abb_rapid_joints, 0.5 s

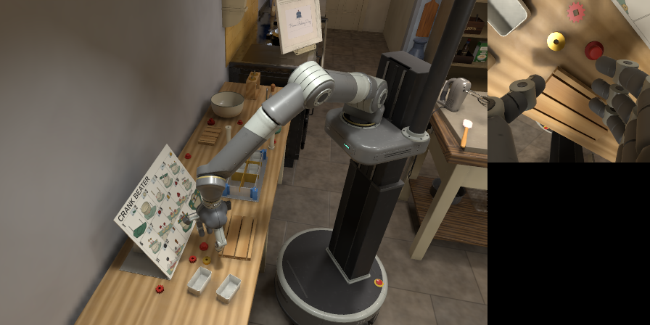R joints -28 63 -23 82 16 49 65, 674 129 94, 0 -3 -100, 13 -99 3, 59, tips 0 -42 176, 30 40 178, 0 40 178, -30 40 178. Torso joints 930. Base. Camera 847 910 1036, -27 -75 -61, -94 33 1
MoveAbsJ [-27.9,62.8,-23.1,81.6,15.9,48.6,64.6], vmax, fine, tool0;
g_MoveTo 59.3;
Set_thumb [0.0,-42.3,175.8];
Set_index [30.3,40.5,178.2];
Set_middle [0.0,40.3,178.5];
Set_ring [-30.3,40.4,177.8];
Set_torso [930.0];
Set_base [0.0,0.0,0.0];

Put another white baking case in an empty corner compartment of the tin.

MoveAbsJ [-26.6,74.8,-17.4,52.6,1.7,63.3,42.7], vmax, fine, tool0;
g_MoveTo 60.4;
Set_thumb [0.0,-43.2,175.9];
Set_index [30.3,40.8,178.2];
Set_middle [0.0,40.7,178.5];
Set_ring [-30.3,40.8,177.8];
